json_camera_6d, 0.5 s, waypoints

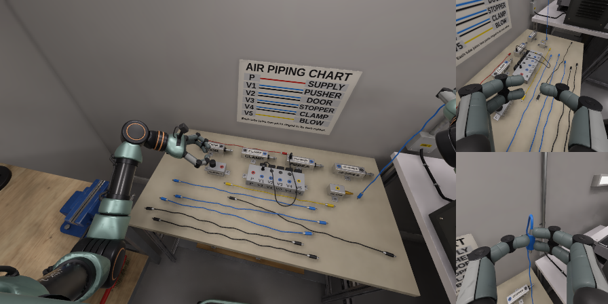R 566 -128 454, 68 -49 54, 73 51 -45, 3, tips 0 -12 129, 12 8 131, -12 9 131. L -63 4 666, 85 22 47, 17 74 -65, 22, tips 0 20 129, 12 -19 131, -12 -19 131. Base. Camera 770, 0 -66 -75
{"right": {"position": [0.566, -0.128, 0.454], "rotation": [0.057, -0.706, -0.706, 0.729, 0.512, -0.454], "gripper": 0.003, "thumb": [0.000, -0.012, 0.129], "index": [0.012, 0.008, 0.131], "middle": [-0.012, 0.009, 0.131]}, "left": {"position": [-0.063, 0.004, 0.666], "rotation": [0.494, -0.635, -0.594, 0.166, 0.740, -0.652], "gripper": 0.022, "thumb": [0.000, 0.020, 0.129], "index": [0.012, -0.019, 0.131], "middle": [-0.012, -0.019, 0.131]}, "base": [0.000, 0.000, 0.000]}

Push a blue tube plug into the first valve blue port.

{"right": {"position": [0.496, -0.078, 0.531], "rotation": [0.058, -0.707, -0.705, 0.730, 0.512, -0.453], "gripper": 0.000, "thumb": [0.000, 0.002, 0.121], "index": [0.012, -0.003, 0.124], "middle": [-0.012, -0.004, 0.124]}, "left": {"position": [-0.065, 0.004, 0.667], "rotation": [0.494, -0.636, -0.594, 0.166, 0.739, -0.653], "gripper": 0.022, "thumb": [0.000, 0.020, 0.129], "index": [0.012, -0.019, 0.131], "middle": [-0.012, -0.018, 0.131]}, "base": [0.000, 0.000, 0.000]}
